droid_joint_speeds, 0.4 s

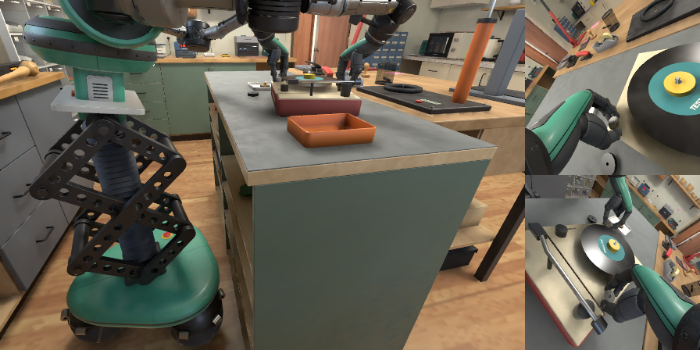R joints 94 38 -79 44 118 -88 -80, 618 -273 930, -2 0 -100, 7 100 0, 16, tips 23 32 124, 26 63 128, 6 62 122, -10 42 57, -22 41 52. L joints 83 13 -73 94 36 -108 90, 535 -19 929, 0 1 -100, -92 -40 0, 18, tips 15 -29 124, 24 -61 126, 6 -62 125, -10 -42 56, -22 -42 51. Torso joints 213. Base. Camera 18 -861 1057, 42 78 -47, 88 -47 1

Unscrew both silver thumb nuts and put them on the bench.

[0.02, 0.11, -0.11, 0.18, 0.09, 0.12, 0.09, 0.98, 0.008, -0.054, 0.025, 0.012, 0.051, 0.021, 0.000, 0.006, 0.002, 0.000, 0.000, -0.002, 0.000, 0.000, 0.000, 0.00, 0.02, 0.00, 0.02, 0.02, 0.02, -0.05, 0.96, -0.010, 0.057, 0.020, 0.005, -0.031, 0.012, 0.002, -0.029, 0.015, 0.000, 0.000, 0.000, 0.000, 0.000, 0.000, 0.001, 0.000, 0.000, 0.000]
